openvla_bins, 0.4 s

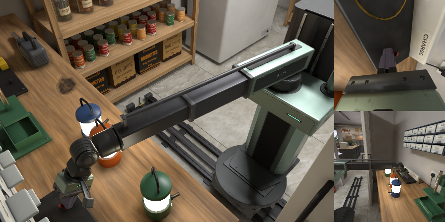R -302 274 843, -39 85 35, -62 4 -78, 0. Camera 1751, -1 -70 -72

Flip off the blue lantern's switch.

127 106 106 128 128 128 1
